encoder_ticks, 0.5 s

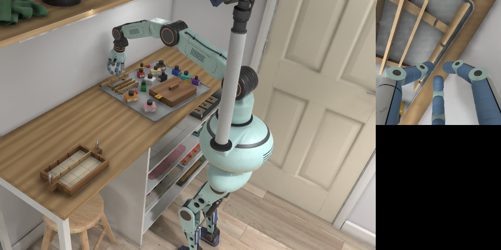R joints 4 67 45 0 53 1, 729 -57 69, 18 -2 -98, 98 -9 18, 17, tips 0 -16 146, 14 8 146, -14 8 146. Torso joints 321. Base. Camera -471 1288 1115, 37 -71 -60, -83 -54 13
2097,2810,2564,2048,2657,2057,17,0,-16,146,14,8,146,-14,8,146,321,0,0,2048

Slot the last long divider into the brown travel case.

2097,2836,2549,2047,2645,2059,17,0,-16,146,13,8,146,-15,8,146,321,0,0,2048
